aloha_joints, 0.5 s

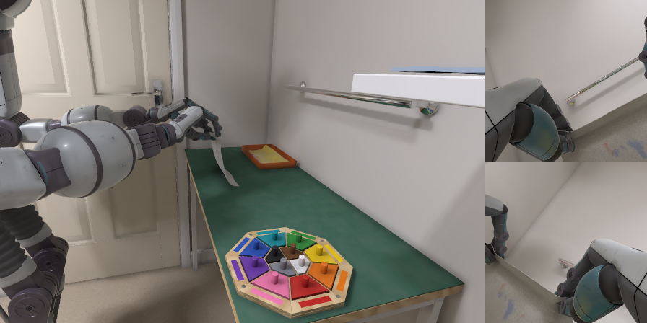R joints 17 40 -47 114 -73 -29 105, 602 -54 933, 78 34 -52, 48 20 85, 0, tips 20 49 153, 35 57 153, 6 64 156. L joints -3 13 -9 114 8 -4 3, 618 137 935, 83 -20 -52, -50 11 -86, 0, tips 21 -49 154, 27 -66 156, 6 -57 152. Torso joints 559. Base. Camera 355 -900 1128, 37 87 -31, 92 -38 3
[-0.047, 0.226, -0.158, 1.998, 0.134, -0.075, 0.060, 0.00, 0.021, -0.049, 0.154, 0.027, -0.066, 0.156, 0.006, -0.057, 0.152, 0.297, 0.704, -0.823, 1.992, -1.275, -0.500, 1.835, 0.00, 0.020, 0.049, 0.153, 0.035, 0.057, 0.153, 0.006, 0.064, 0.156, 0.559, 0.000, 0.000, 0.000]

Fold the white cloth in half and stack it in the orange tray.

[0.125, 0.215, -0.148, 2.099, 0.145, -0.571, 0.083, 0.00, 0.024, -0.077, 0.142, 0.029, -0.046, 0.147, 0.007, -0.052, 0.150, 0.619, 0.789, -0.994, 2.096, -0.494, -0.711, 1.329, 0.00, 0.024, 0.075, 0.143, 0.029, 0.044, 0.147, 0.007, 0.052, 0.150, 0.559, 0.000, 0.000, 0.000]
